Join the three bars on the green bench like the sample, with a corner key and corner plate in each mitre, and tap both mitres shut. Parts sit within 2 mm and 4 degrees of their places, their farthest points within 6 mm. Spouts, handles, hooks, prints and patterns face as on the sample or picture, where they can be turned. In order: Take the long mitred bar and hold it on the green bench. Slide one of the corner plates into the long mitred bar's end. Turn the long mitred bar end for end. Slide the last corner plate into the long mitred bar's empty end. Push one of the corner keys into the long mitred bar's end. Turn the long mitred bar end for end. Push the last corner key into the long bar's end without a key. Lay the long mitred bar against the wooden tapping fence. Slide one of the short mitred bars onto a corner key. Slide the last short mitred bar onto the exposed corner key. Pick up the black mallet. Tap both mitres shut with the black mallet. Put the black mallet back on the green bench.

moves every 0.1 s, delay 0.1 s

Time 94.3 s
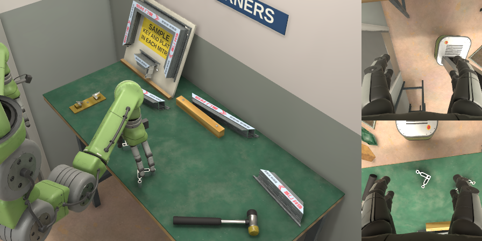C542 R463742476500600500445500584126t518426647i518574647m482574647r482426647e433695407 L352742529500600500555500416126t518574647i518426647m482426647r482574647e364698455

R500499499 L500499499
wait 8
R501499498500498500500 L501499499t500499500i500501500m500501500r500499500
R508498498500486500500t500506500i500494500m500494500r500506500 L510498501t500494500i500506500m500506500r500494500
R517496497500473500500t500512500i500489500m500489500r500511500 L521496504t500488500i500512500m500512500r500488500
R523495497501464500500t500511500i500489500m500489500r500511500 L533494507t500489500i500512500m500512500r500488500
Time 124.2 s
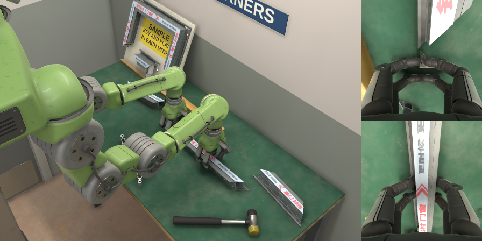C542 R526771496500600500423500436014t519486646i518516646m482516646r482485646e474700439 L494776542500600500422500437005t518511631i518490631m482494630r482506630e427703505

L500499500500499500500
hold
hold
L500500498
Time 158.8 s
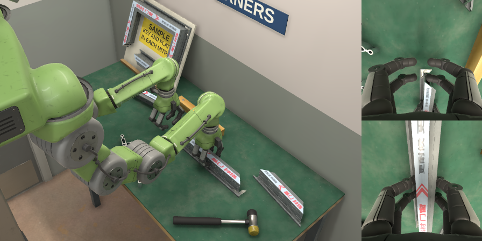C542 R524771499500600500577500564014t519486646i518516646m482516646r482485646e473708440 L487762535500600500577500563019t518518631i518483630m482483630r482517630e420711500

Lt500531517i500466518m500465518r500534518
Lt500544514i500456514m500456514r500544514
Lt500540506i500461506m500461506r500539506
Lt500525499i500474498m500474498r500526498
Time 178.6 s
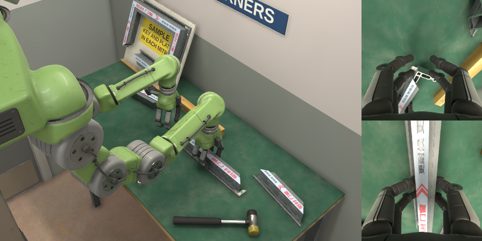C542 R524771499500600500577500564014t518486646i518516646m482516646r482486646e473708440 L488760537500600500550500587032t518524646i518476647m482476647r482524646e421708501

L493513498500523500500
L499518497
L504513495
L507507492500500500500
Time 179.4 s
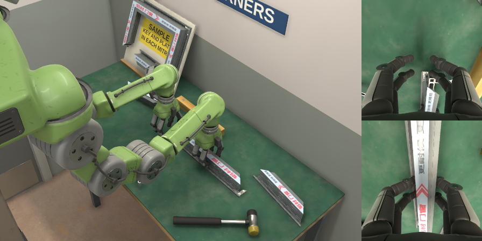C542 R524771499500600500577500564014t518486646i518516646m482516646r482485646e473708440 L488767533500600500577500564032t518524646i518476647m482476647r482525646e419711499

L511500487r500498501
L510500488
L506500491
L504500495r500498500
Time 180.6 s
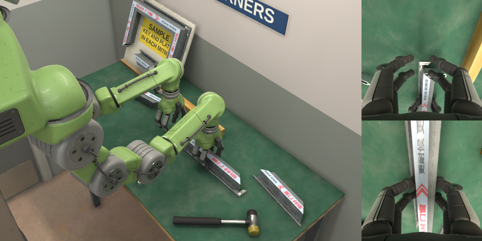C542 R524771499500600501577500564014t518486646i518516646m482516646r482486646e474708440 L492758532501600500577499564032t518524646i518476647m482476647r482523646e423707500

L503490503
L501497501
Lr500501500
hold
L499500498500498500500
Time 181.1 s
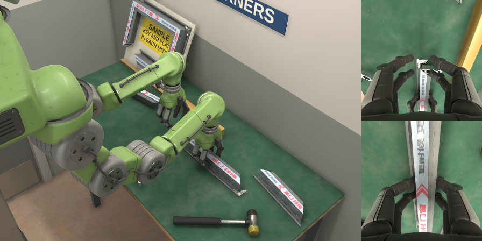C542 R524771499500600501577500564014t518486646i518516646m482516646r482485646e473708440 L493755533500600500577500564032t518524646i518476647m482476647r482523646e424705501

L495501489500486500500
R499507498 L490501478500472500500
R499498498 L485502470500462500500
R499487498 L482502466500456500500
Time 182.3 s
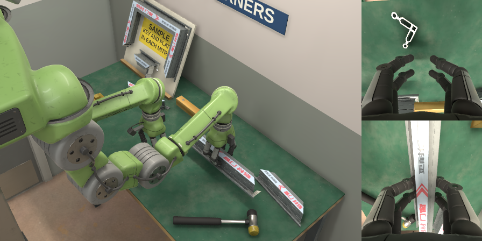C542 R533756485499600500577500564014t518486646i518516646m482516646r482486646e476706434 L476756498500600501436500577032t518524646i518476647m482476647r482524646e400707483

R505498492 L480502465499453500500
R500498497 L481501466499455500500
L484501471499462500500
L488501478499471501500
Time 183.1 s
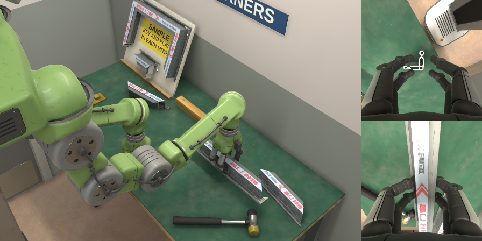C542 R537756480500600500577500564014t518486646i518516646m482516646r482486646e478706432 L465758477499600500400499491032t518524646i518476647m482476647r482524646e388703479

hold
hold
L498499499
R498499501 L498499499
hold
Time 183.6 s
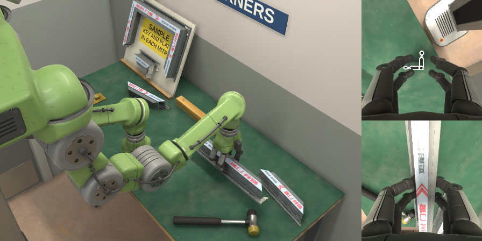C542 R537756480500600500577500564014t518486646i518516646m482516646r482486646e478706432 L465757477499600500400499491032t518524646i518476647m482476647r482524646e388703479

hold
R499498499
hold
L499503500
L499511500501500499500
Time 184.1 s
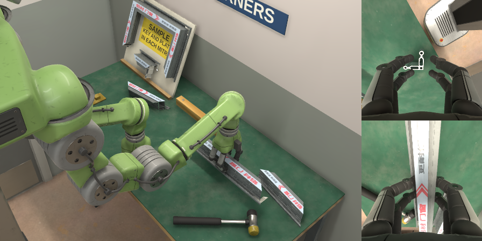C542 R536756480500600500577500564014t518486646i518516646m482516646r482486646e478706432 L465758477499600500400499491032t518524646i518476647m482476647r482524646e388703479

L499517500
L499518500
L499517500
L499515499
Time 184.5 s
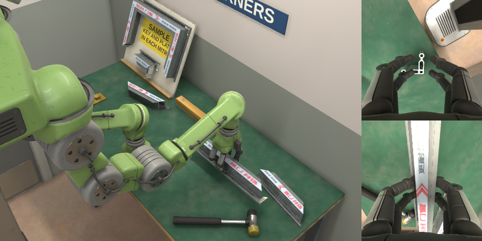C542 R536756480500600500577500564014t518486646i518516646m482516646r482486646e478706432 L465764477500600500400500491032t518524646i518476647m482476647r482524646e388705479

L499513499
L499510499
L499505500
hold
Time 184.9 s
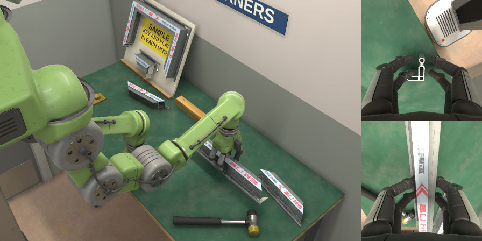C542 R536756480500600500577500564014t518486646i518516646m482516646r482486646e478706432 L465770476500600500400500491032t518524646i518476647m482476647r482524646e387708479

L499500500
Lt500498500i500504500m500503500r500498500
Lt500496500i500506500m500505500r500496500
Lt500496500m500505500r500496500
Lt500496500i500506500m500505500r500496500
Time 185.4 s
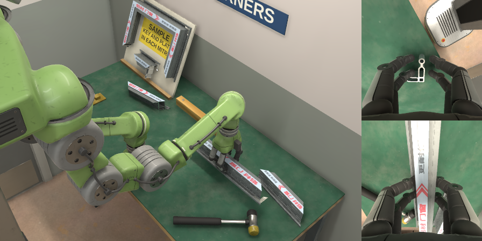C542 R536756480500600500577500564014t518486646i518516646m482516646r482486646e478706432 L465770477500600500400500491027t518522646i518479647m482478647r482523646e387708479

Lt500496500i500506500m500505500r500496500
Lt500496500i500506500m500505500r500496500
Lt500496500i500506500m500505500r500496500
Lt500496500i500506500m500505500r500496500
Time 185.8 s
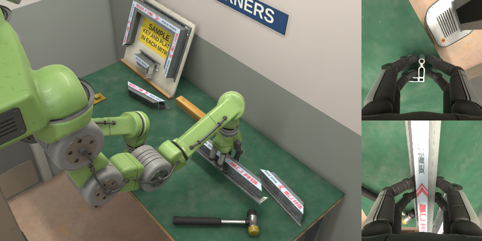C542 R536756480500600500577500564014t518486646i518516646m482516646r482486646e478706432 L465770477500600500400500491014t518516646i518486647m482485647r482517646e387708479

Lt500496500i500506500m500505500r500496500
Lt500498500i500503499m500505499r500496500
Lt500495498i500509496m500508497r500493497
Lt500485493i500523488m500522489r500479490
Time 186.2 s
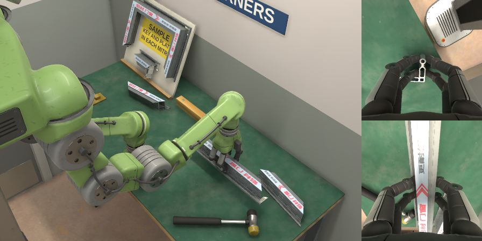C542 R536756480500600500577500564014t518486646i518516646m482516646r482486646e478706432 L465770477500600500400500491009t518514647i518489648m482488647r482515647e387708479

Lt500476487i500534478m500533479r500467480
Lt500475486i500536476m500536477r500465479
Lm500535478
Lm500534478
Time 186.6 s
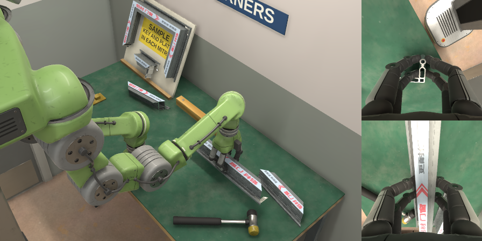C542 R536756480500600500577500564014t518486646i518516646m482516646r482486646e478706432 L465770477500600500400500491005t518512646i518491646m482490646r482513645e387708479

hold
hold
hold
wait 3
R497498503500484499500
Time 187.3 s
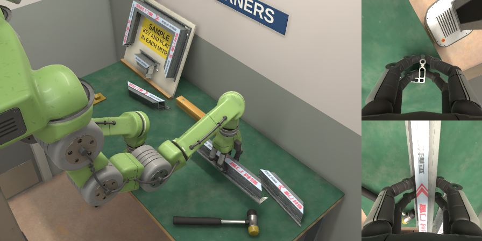C542 R536756480500600500577500564014t518486646i518516646m482516646r482486646e478706432 L465770477500600500400500491005t518512646i518491646m482490646r482513645e387708479

R495498505500468499500
R494499507500458500500
R494499508500455500500 L499498500
R493499508500454500500 L499494500
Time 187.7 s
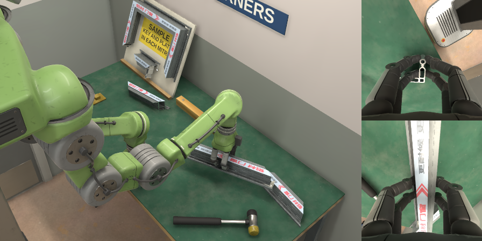C542 R535756483500600500539500592014t518486646i518516646m482516646r482486646e477705433 L465770477500600500400500491005t518512646i518491646m482490646r482513645e387708479

R493498507500453500500 L499489500
R493498507500454500500 L500484504500502500500
R493498507500454500500 L502482510500505500500
R493499507500453500500e499491504 L504488523500511500500e504498501
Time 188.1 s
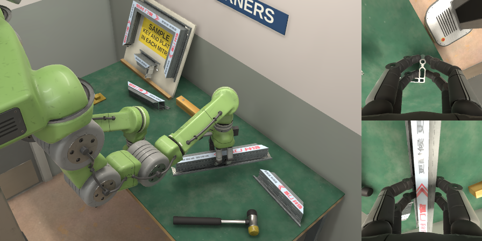C542 R532756486500600500471500596014t518486646i518516646m482516646r482486646e476703434 L465765478500600500400500493005t518512646i518491646m482490646r482513645e388706479

R493499508500453500500e499491504 L508495536500516500500e511506505
R494499508500453500500e499493504 L510499542500519500500e515508507
R494499508500453500500e499495504 L510500543500519500500e516505508
R494498508500453500500e499493504 L509499543501519500500
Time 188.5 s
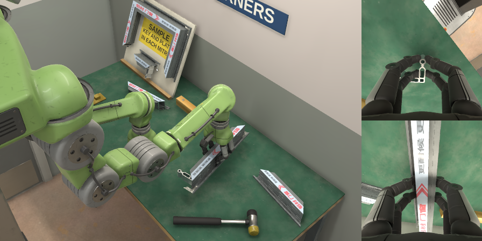C542 R530756490500600500416500554014t518486646i518516646m482516646r482486646e475700436 L469763493500600499402500517005t518512646i518491646m482490646r482513645e392707481

R493499507500454500500e499493504 L509499542501520500500
R493499506500454500500e499492504 L509499542501520499500
R493499506500454500500 L509499542501519499500
R493498507500453500500 L509499542501519500500
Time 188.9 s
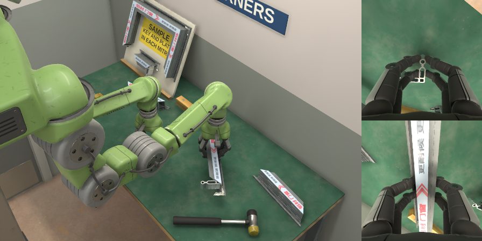C542 R528756493500600500401500488014t518486646i518516646m482516646r482486646e474697437 L473763512501600499411501545005t518512646i518491646m482490646r482513645e399708486

R493501507500456500500 L509499542501520500500
R496513505500469500500 L509499542501519499500
R497524502500484500500 L509500539501518499500
R498528500501494500500 L510501527501514499500
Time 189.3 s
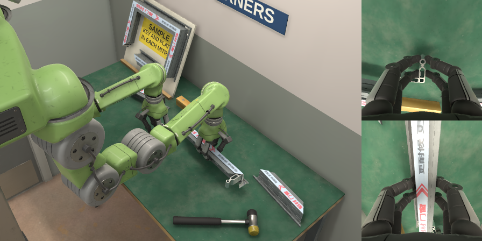C542 R526760496500600499421499439014t518486646i518516646m482516646r482486646e474696439 L478763530501600499427501568005t518512646i518491646m482490646r482513645e408707494

R499525500 L510503513501510500500
R499518499 L509506500
R499511498 L507506493
R499507498 L503504492
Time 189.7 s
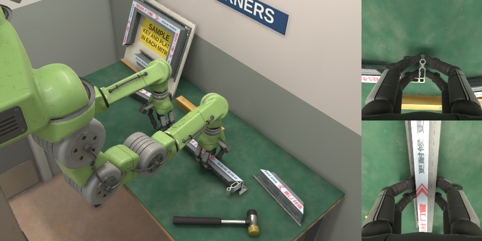C542 R526770496500600500423500436014t518486646i518516646m482516646r482486646e474700439 L482765535500600500436500577005t518512646i518491646m482490646r482513645e414706498

R499508499500500500500 L501500496
R499508499 L500499500500500499500
L501500501
hold
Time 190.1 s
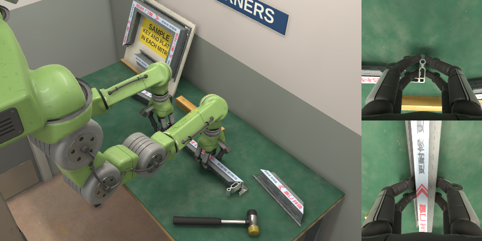C542 R526771496500600501423501436014t518486646i518516646m482516646r482486646e474700439 L482766534501600500436501577005t518512646i518491646m482490646r482513645e414707498

hold
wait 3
L501500500
hold
hold
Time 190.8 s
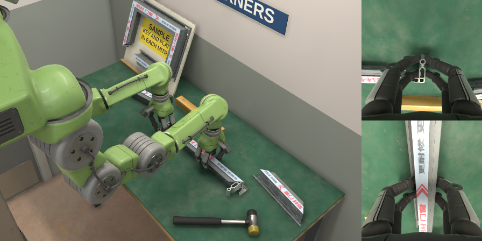C542 R526771496500600501423500436014t518486646i518516646m482516646r482486646e474700439 L483766534501600500436501577005t518512646i518491646m482490646r482513645e414707498

hold
L503499498500500501500
L504499496
L503500497
hold
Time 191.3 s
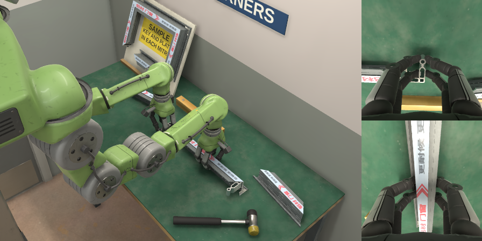C542 R526771496500600501423500436014t518486646i518516646m482516646r482486646e474700439 L484766533500600500436500577005t518512646i518491646m482490646r482513645e415706498

hold
hold
L501500499
L503500497
L504500496
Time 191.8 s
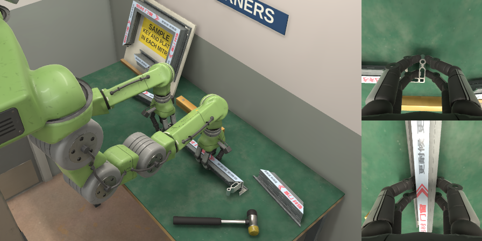C542 R526771496500600501423500436014t518486646i518516646m482516646r482486646e474700439 L484766533500600500436500577005t518512646i518491646m482490646r482513645e415706498

L504500496500501500500
L504500496500502500500
L505499496500502500500
L505499497
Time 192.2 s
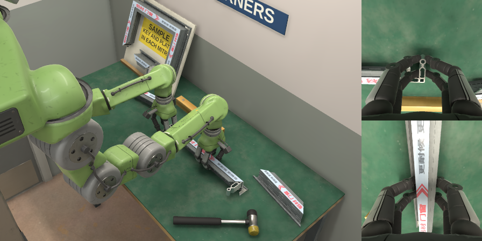C542 R526771496500600501423501436014t518486646i518516646m482516646r482486646e474700439 L485766531500600500437500578005t518512646i518492646m482490646r482513645e417706497

hold
hold
L507499495500501499500
L509499493500502499500
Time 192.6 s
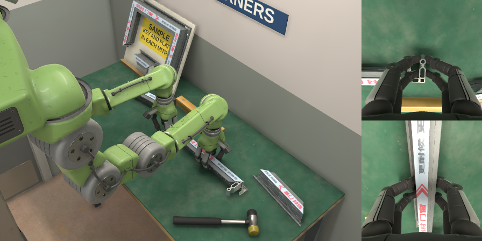C542 R526771496500600500423501436014t518486646i518516646m482516646r482486646e474700439 L485766531499600500437499578005t518512646i518492646m482490646r482514645e417706497

L511498491t500475486i500534477m500532479
R497508498 L512498489499502499500m500531480
L512498489
L511499490499502499500m500529481r500463478
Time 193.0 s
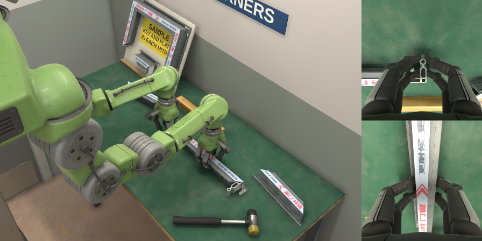C542 R526771496501600500423501437014t518486646i518516646m482516646r482486646e474700439 L488766528499600500438499579005t519512646i518492646m482493645r482516646e419705497

L508499492
hold
hold
hold
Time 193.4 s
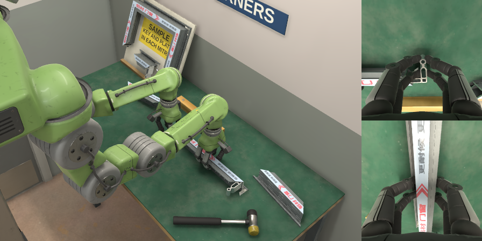C542 R526771496501600501423501437014t518486646i518516646m482516646r482486646e474700439 L489766527499600500439499579005t519512646i518492646m482493645r482517646e419705496

L503499498t500487494i500519490m500515492r500479491
L501499500t500501500i500501500m500501500r500499500
L499500502i500499500m500499500r500501500
L497500503t500501500i500499500r500502500
